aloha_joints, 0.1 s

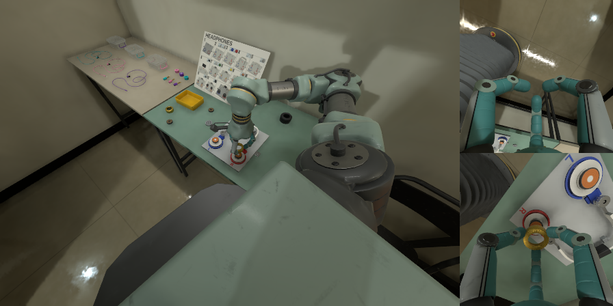R joints 59 70 -66 135 -138 114 -90, 332 -318 90, 0 0 -100, 43 -90 0, 37, tips 0 -28 146, 24 13 146, -22 12 146. L joints 74 80 -60 134 -127 128 74, 314 369 199, 0 0 -100, 43 91 0, 22, tips 0 19 133, 17 -10 132, -17 -9 133. Torso joints 360. Base. Head -41 55. Camera 78 -47 583, 42 -37 -82, -66 -75 0
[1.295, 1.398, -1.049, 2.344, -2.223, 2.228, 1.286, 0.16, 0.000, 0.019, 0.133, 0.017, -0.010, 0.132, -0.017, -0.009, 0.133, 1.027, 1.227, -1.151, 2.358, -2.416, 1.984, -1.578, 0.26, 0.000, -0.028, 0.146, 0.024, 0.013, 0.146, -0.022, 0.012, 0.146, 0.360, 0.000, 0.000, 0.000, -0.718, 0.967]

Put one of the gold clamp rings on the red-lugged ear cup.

[1.295, 1.398, -1.049, 2.344, -2.223, 2.228, 1.286, 0.16, 0.000, 0.018, 0.133, 0.017, -0.010, 0.132, -0.016, -0.009, 0.133, 1.002, 1.229, -1.158, 2.354, -2.430, 1.958, -1.569, 0.16, 0.000, -0.015, 0.141, 0.010, 0.003, 0.140, -0.011, 0.005, 0.141, 0.360, 0.000, 0.000, 0.000, -0.716, 0.967]
